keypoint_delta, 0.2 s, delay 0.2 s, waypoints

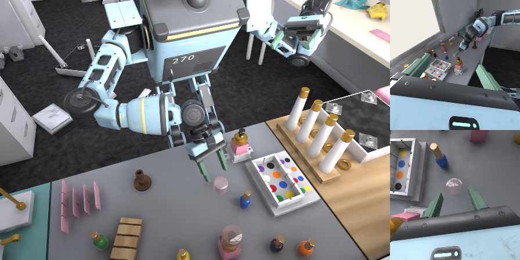R 56 667 409, 34 82 -47, -81 0 -59, 60. L 305 412 730, -58 27 -77, -69 34 64, 110. Base. Camera 737, -1 75 66, 100 2 0

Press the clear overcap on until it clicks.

R500500501 L500500500 B500500500
